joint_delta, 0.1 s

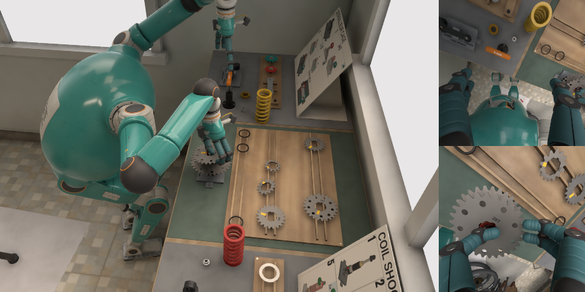R joints 124 122 -58 136 -67 106 -64, 335 -385 95, 9 -19 -98, 34 -92 20, 33, tips 0 -27 130, 12 24 131, -12 24 131. L joints 157 33 -66 71 -62 115 -8, 438 -53 251, 0 0 -100, 0 -100 0, 126, tips 0 75 145, 12 -74 147, -12 -74 147. Torso joints 259. Base. Camera 162 -1197 958, 16 70 -70, 98 -22 0

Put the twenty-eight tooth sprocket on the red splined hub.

R499501498498499499496485t500508496i500494497m500494498
